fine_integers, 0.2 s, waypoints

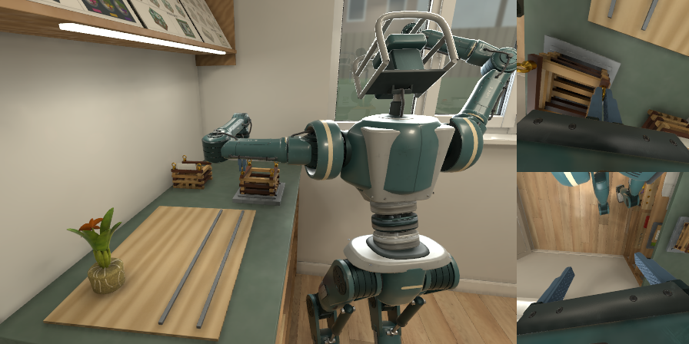R 302 -183 458, 0 0 -100, 0 100 0, 110. L 418 433 149, 0 0 -100, 19 98 0, 5. Base. Camera -757 493 550, 94 -10 -34, -12 -99 -2
30155,-18254,45758,-4,31410,-6,11000,41843,43281,14852,2952,31272,38,513,0,0,0

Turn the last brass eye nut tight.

30172,-18260,45746,-5,31413,-6,11000,41882,43270,14891,1372,31374,42,673,15,-4,2
